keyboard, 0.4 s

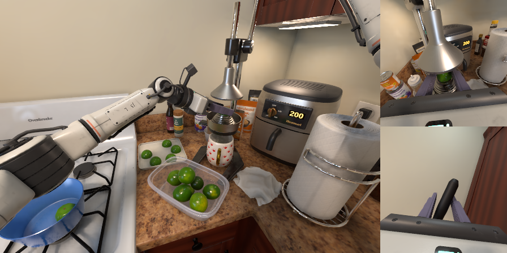R 194 -231 618, -27 -31 91, 96 -18 23, 44. L 129 221 540, 82 39 42, 45 0 -89, 49. Base. Head 0 29. Camera 1378, 0 48 88, 100 0 0

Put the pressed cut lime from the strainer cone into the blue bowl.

L> a33 r16 s16 x2
